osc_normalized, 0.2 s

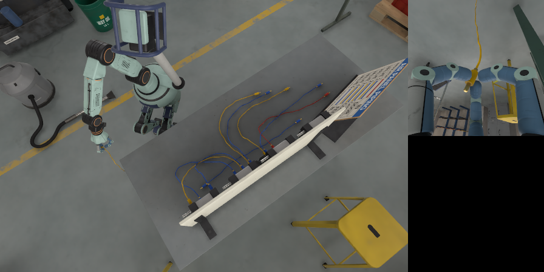R 470 -64 754, 35 -5 -94, 27 96 5, 12, tips 0 -16 132, 11 6 131, -12 7 133. Base. Camera 701 759 2083, -32 -18 -93, -29 95 -8

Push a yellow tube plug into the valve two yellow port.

[0.003, -0.006, 0.197, -0.075, -0.043, 0.155, 0.87, 0.000, 0.000, 0.000, 0.000, 0.000, 0.000, 0.000, 0.000, 0.000, 0.000, 0.000, 0.000]
